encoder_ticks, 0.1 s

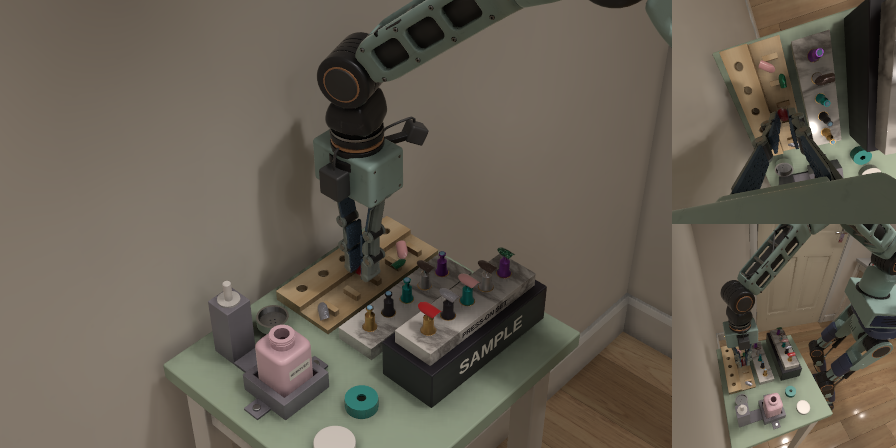R joints -18 58 13 73 -14 50 -72, 579 259 53, 0 0 -100, -96 -28 1, 16. Torso joints 400. Base. Camera -366 782 990, 69 -36 -63, -49 -87 -4
1844,2713,2190,2883,1888,2616,1226,16,400,0,0,2048

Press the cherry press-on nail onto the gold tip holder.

1865,2706,2218,2894,1857,2619,1122,14,400,0,0,2048
